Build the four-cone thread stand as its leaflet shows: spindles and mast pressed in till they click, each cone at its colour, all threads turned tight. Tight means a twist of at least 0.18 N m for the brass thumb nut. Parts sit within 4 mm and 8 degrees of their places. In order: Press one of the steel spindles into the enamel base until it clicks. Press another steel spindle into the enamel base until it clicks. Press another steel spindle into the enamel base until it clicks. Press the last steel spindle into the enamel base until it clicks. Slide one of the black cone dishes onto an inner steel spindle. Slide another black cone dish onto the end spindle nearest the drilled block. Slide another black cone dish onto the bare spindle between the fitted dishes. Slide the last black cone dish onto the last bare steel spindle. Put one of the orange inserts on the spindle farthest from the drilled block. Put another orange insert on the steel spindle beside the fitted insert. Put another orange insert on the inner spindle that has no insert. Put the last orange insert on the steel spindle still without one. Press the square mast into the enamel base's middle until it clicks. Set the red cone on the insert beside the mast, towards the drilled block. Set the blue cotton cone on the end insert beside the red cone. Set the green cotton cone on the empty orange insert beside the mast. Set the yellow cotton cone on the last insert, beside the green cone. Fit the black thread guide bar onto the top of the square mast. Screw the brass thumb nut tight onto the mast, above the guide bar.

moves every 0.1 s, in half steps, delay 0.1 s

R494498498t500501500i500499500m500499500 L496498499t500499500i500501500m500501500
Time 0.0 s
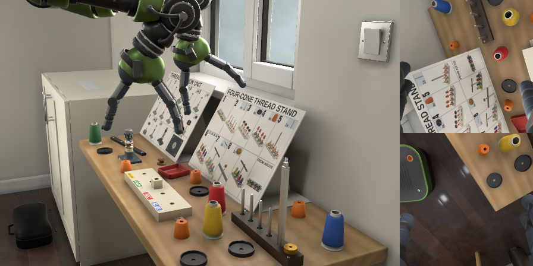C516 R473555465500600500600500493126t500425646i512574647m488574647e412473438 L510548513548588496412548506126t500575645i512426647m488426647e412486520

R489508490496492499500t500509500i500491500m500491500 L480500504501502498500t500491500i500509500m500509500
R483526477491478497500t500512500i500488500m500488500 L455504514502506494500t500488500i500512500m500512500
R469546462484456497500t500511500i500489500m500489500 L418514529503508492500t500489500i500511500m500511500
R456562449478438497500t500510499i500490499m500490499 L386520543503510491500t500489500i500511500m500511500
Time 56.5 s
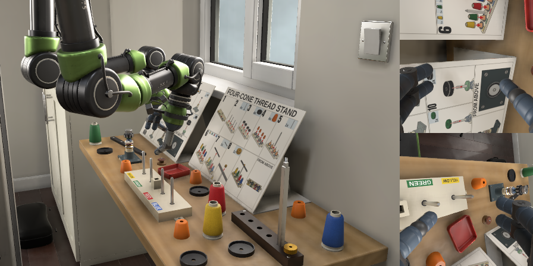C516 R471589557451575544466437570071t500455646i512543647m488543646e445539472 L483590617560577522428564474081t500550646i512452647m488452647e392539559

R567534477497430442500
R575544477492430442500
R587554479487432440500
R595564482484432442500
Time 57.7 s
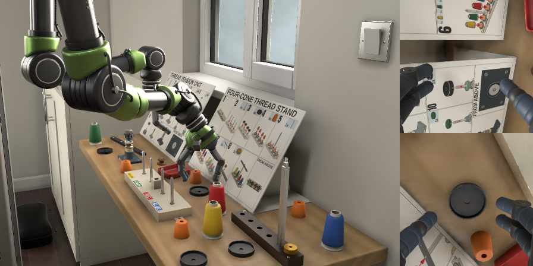C516 R503615550498600500400498509071t500455646i512543647m488543646e447538478 L483590617560577522428564474081t500550646i512452647m488452647e392539559

hold
hold
R498516499
R496532499
R497540497
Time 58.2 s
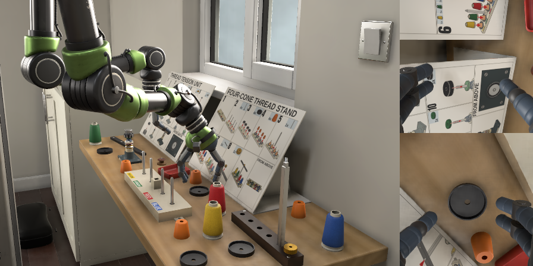C516 R503617550498600500400498509071t500455646i512543647m488543646e447538478 L483590617560577522428564474081t500550646i512452647m488452647e392539559

R499538497t500504500i500496500m500496500
R499530497t500505500i500495500m500495500
R498520499t500505500i500495500m500495500
R498510499t500505500i500495500m500495500
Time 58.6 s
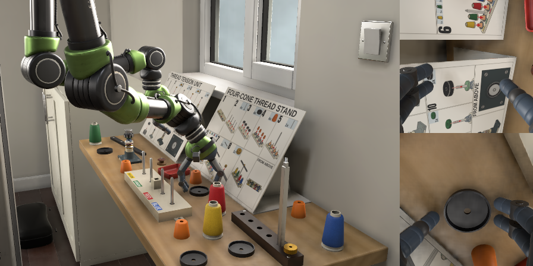C516 R502623550498600500400498509064t500459646i512540647m488540646e448538479 L483590617560577522428564474081t500550646i512452647m488452647e392539559

R499504497t500505500i500495500m500495500
Rt500505500i500495500m500495500
R497504497500500500500t500505500i500495500m500495500
Rt500505500i500495500m500495500
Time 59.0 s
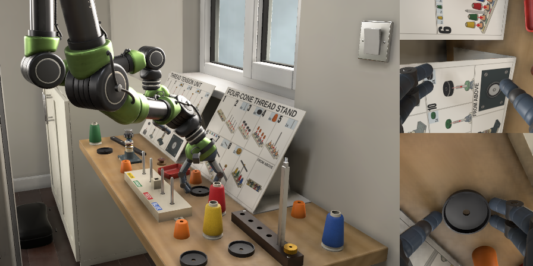C516 R503624550499600500400499509056t500462646i512535647m488535647e448538480 L483590617560576522428564474081t500550646i512452647m488452647e392539559

Rt500501500i500495500m500495500
Ri500499500m500499500
Rt500508499i500495499m500496499
Rt500515497i500490498m500491498
Rt500520495i500487497m500487497
Rt500519496i500487497
R499498497i500486497m500486497
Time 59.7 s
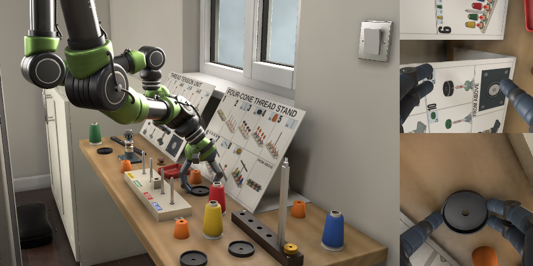C516 R502624550499600500400499509051t500464645i512532646m488532646e448538480 L483590617560577522428564474081t500550646i512452647m488452647e392539559

R497482497
R494458498500496500500
R479426505500490500500
R462402512500484500500
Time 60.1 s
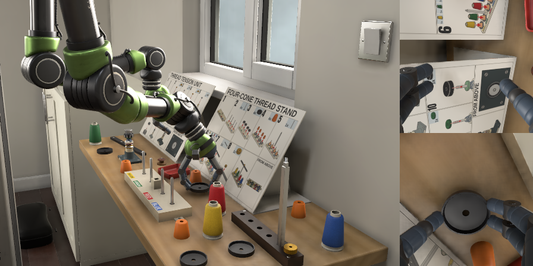C516 R502620550499600500400499508050t500464645i512532646m488532646e447538479 L483590617560577522428564474081t500550646i512452647m488452647e392539559

R441390518500478500500
R425390521499472502500
R410398522499464502500
R400408520499460502500
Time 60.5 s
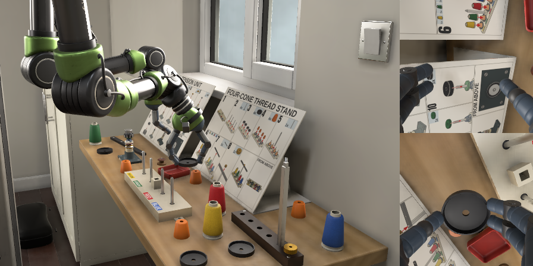C516 R491600554499600500400499493050t500464645i512532646m488532646e443539473 L483590617560576522428564474081t500550646i512452647m488452647e392539559

R396434513499458502500
R399462503499458502500
R415500496499464504500
R436526490499470504500
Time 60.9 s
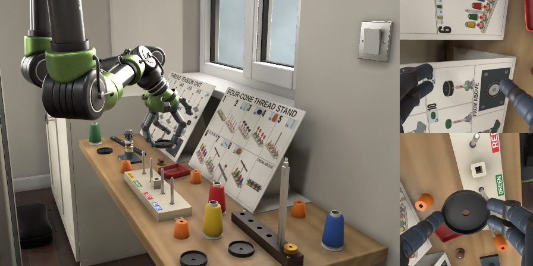C516 R474590556499600499405499468050t500464645i512532646m488532646e440540467 L483590617560576522428564474081t500550646i512452647m488452647e392539559

R462542493499482502500
R483544494
R494530498
hold
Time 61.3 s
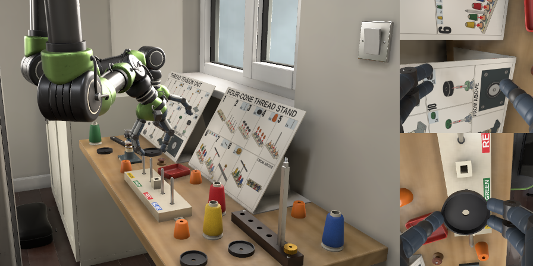C516 R467597555498600498409497458050t500464645i512532646m488532646e439540464 L483590617560577522428564474081t500550646i512452647m488452647e392539559

hold
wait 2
R497500497
R495500496
R494504498
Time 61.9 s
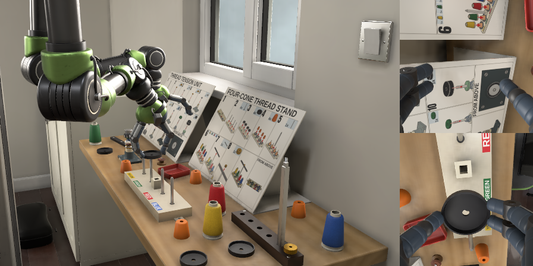C516 R467598555498600499409497458050t500464645i512532646m488532646e439540463 L483590617560577522428564474081t500550646i512452647m488452647e392539559

R496508499
R496510499
R499510497
R499510497
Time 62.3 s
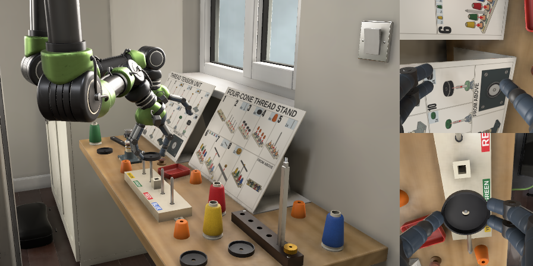C516 R466599555498600499409497458050t500464645i512532646m488532646e439540463 L483590617560577522428564474081t500550646i512452647m488452647e392539559

R499510497
hold
hold
hold
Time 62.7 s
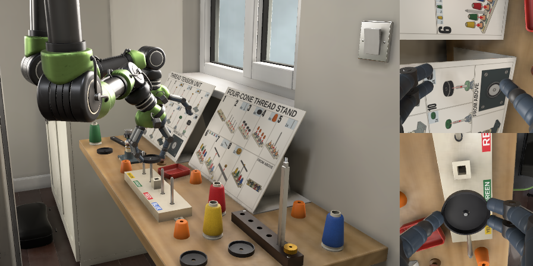C516 R466601555498600499409497458050t500464645i512532646m488532646e439540463 L483590617560577522428564474081t500550646i512452647m488452647e392539559

R498516499
R498536499
R499552497
R499556497
R501554498
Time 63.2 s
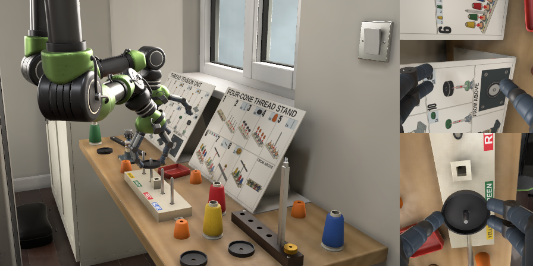C516 R466606555498600498409497458050t500464645i512532646m488532646e439540464 L483590617560577522428564474081t500550646i512452647m488452647e392539559

R500550500
R499540497
R499528497
R499514497
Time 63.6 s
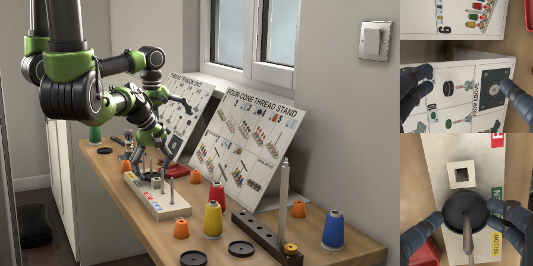C516 R467616555497600498409497458050t500464645i512532646m488532646e439540465 L483590617560577522428564474081t500550646i512452647m488452647e392539559

hold
hold
R499502497500498500500t500513498i500489498m500489498
Rt500504500i500496500m500496500
